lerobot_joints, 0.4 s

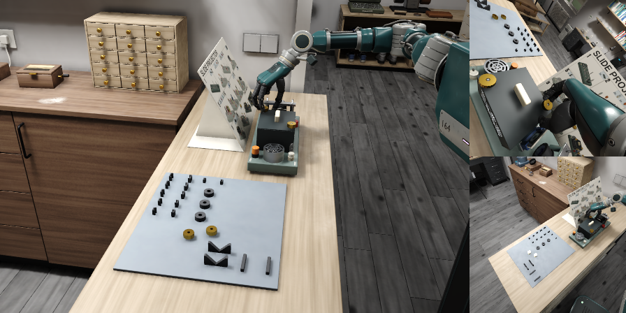R joints 108 108 -112 96 104 -52 -34, 394 -532 140, 2 0 -100, 96 28 2, 38, tips 15 23 124, 24 74 126, 6 79 127, -10 40 66, -21 39 59. Torso joints 773. Base. Camera 673 780 695, -11 -87 -49, -99 12 2
{"j1.pos": 107.8, "j2.pos": 107.9, "j3.pos": -111.7, "j4.pos": 96.1, "j5.pos": 104.3, "j6.pos": -52.2, "j7.pos": -34.2, "grip.pos": 39, "thumb_x.pos": 15.1, "thumb_y.pos": 23.2, "thumb_z.pos": 124.4, "index_x.pos": 24.4, "index_y.pos": 73.5, "index_z.pos": 125.9, "middle_x.pos": 5.7, "middle_y.pos": 78.6, "middle_z.pos": 127.0, "ring_x.pos": -9.8, "ring_y.pos": 40.1, "ring_z.pos": 65.7, "little_x.pos": -21.5, "little_y.pos": 39.0, "little_z.pos": 59.4, "t1.pos": 773.1, "forward.pos": 0.0, "left.pos": 0.0, "turn_left.pos": 0.0}

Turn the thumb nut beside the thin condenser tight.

{"j1.pos": 107.7, "j2.pos": 101.8, "j3.pos": -113.5, "j4.pos": 88.9, "j5.pos": 107.6, "j6.pos": -51.0, "j7.pos": -36.2, "grip.pos": 25, "thumb_x.pos": 15.3, "thumb_y.pos": 23.5, "thumb_z.pos": 124.4, "index_x.pos": 22.4, "index_y.pos": 65.5, "index_z.pos": 124.5, "middle_x.pos": 5.6, "middle_y.pos": 61.9, "middle_z.pos": 122.2, "ring_x.pos": -9.8, "ring_y.pos": 40.1, "ring_z.pos": 65.5, "little_x.pos": -20.9, "little_y.pos": 38.9, "little_z.pos": 58.7, "t1.pos": 773.1, "forward.pos": -0.5, "left.pos": -0.3, "turn_left.pos": -0.2}
